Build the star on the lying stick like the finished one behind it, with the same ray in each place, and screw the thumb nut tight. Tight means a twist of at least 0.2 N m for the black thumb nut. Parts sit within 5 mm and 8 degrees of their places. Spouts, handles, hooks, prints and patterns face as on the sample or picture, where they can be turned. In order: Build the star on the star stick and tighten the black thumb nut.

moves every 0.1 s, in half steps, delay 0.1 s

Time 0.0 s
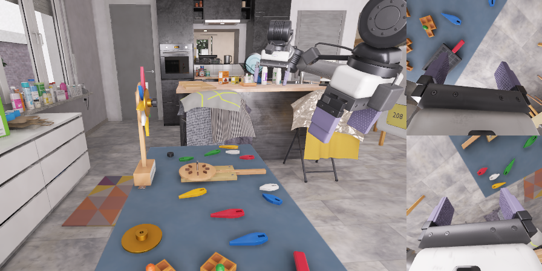C517 R558520476486599492405489529094e603498548 L556531353488595529590499543094e612519284

hold
B502500504
B506500516
B513500531
B519499545
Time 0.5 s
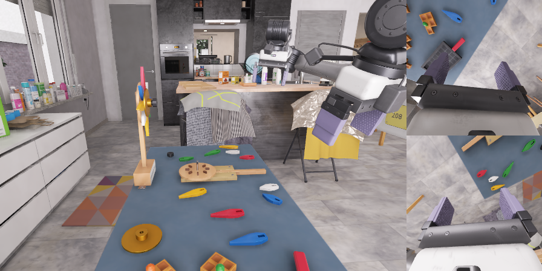C517 R555520472486599492404489526094e599498546 L557531349487595529589498546094e614519283

B523498556
B526498564
B528496568
B528494570
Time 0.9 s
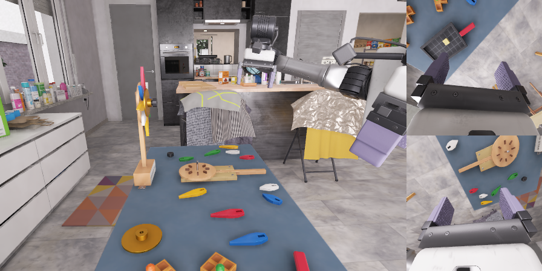C517 R537520450488599489401489509094e570498532 L560531329482595526579499561094e627519274

B526494568
B522493561
B518493552
B514495540
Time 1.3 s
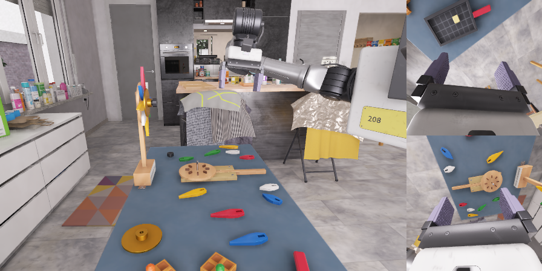C517 R521520424490599487401489489094e536498510 L568530310477595522566499575094e646519269

B509496526
B503498511
hold
hold
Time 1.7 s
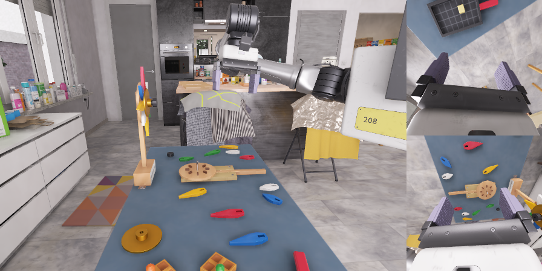C517 R518520415491599487402489482094e524498499 L572531304476595520561499580094e654519269

hold
hold
hold
hold
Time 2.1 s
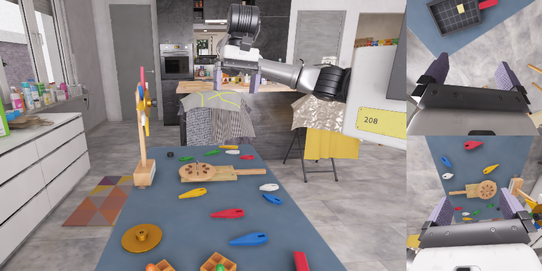C517 R518520415491599487402489482094e525498499 L572531304476595520561499579094e654519269

hold
hold
hold
R504506499501498499500
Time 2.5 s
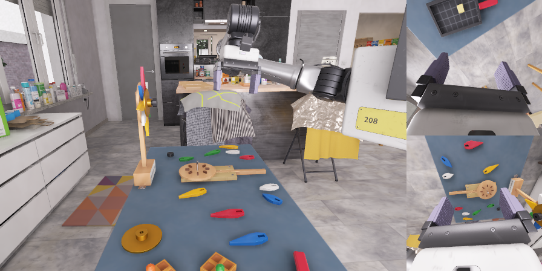C517 R518520415491599487402489482094e525498499 L572531304476595520561499579094e654519269

R510514499503494497500
R517532498506490497500
R523552495507486496500
R527570493507482496500
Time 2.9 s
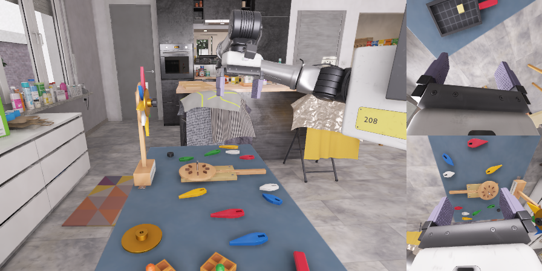C517 R521525415494599489403491476094e524499499 L572531305476595520561499579094e654519269

R530580494507482496500
R530584494509482495500
R528584495510482496500e490524487
R526578495509484497500
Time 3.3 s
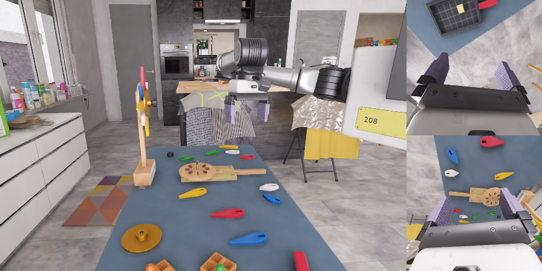C517 R527543413498600495407497463094e522506497 L572531305476595520561499579094e654519269

R523568498507486496500
R516548499504492499500
R507528499503496500500
R501512499
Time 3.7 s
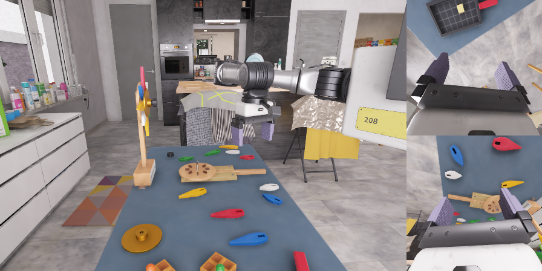C517 R531556413500600500411500455094e520511494 L572531304476595520561499579094e654519269

R499504499
hold
hold
hold
R504504499500498500460
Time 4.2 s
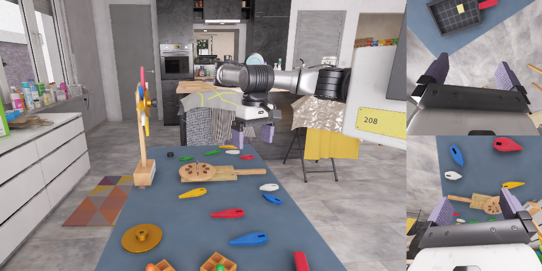C517 R531557412500600500411500454094e520512493 L572531305476595520561499579094e654519269

R509512497500494500460
R516530496500490500460
R523550495500486500500
R526568495500484500460
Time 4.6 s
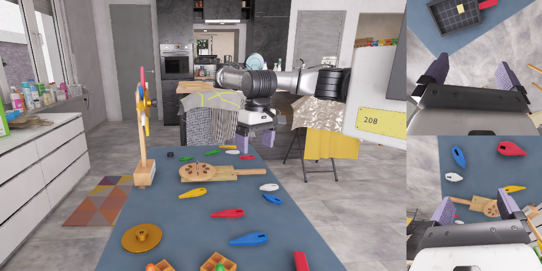C517 R534562412500600500414500449080e519513492 L572531305476595520561499579094e654519269

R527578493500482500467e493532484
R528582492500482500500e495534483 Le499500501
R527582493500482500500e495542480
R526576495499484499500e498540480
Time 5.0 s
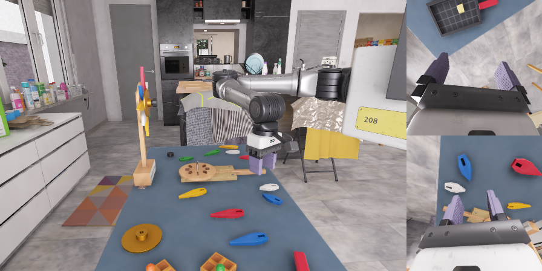C517 R540579410500600501421500438044e518521489 L572531304476595520561499579094e654519269

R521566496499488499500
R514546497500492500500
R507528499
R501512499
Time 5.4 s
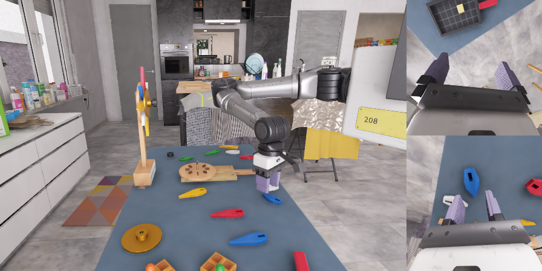C517 R544592410500600500427500432043e517529485 L572531304476595520561499579094e654520269

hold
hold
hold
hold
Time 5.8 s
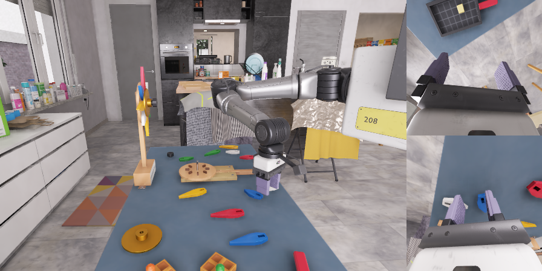C517 R544593409500600500427500432043e517529485 L572531305476595520561499579094e654520269

R486500508499498501500
R470500518499494501500
R451500527500492500500
R441500534500492500500
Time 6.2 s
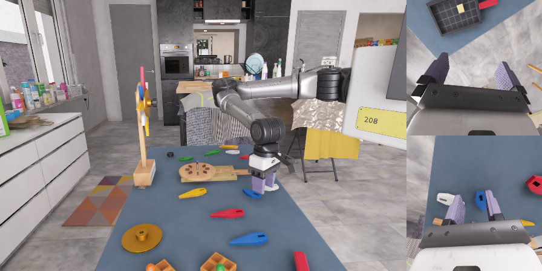C517 R540593412500600500429500430043e518529488 L572531304476595520561499579094e654520269

R454500525500494500500
R476500512500496500500
R491500503
hold
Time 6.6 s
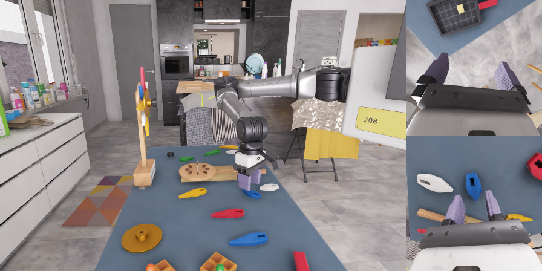C517 R531593417500600500432500427043e520527495 L572531305476595520561499579094e654520269

hold
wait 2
R500500500
hold
hold
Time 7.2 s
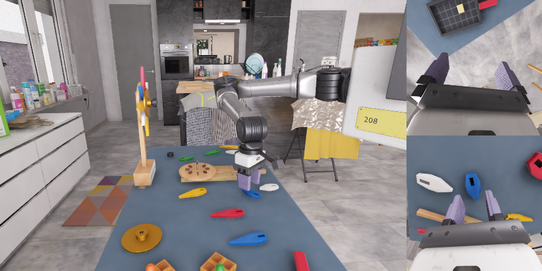C517 R531593417500600500432500427043e521527495 L572531304476595520561499579094e654520269

R497506503
R494514503
R494524503501498499500
R496530501501498499460
R497526500500500500460
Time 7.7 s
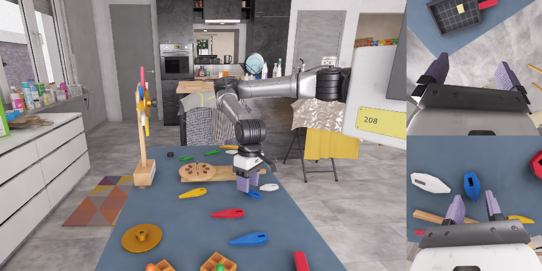C517 R530596417500600500432500427043e521529495 L572531305476595520561499579094e654520269

R500516500499500501460
R500508500500500500461
R500502500
hold
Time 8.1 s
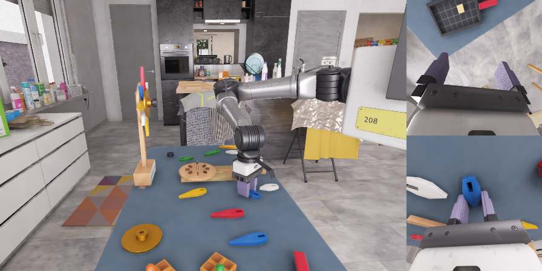C517 R530599417500600500432500427028e521530495 L572531305476595520561499579094e654519269

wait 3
R494488503500494500500
R486470505500488500500e501478510
R476452509500480500500e503466514
R467446512501472501500
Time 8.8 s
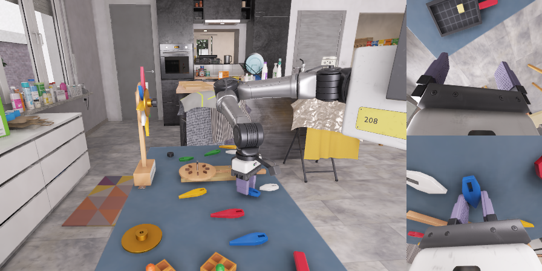C517 R529597418500600500436500424028e521528496 L572531304476595520561499579094e654520269

R460464513500466500500
R459484515500464500500
R459494515500462500500
R459498515500462500500
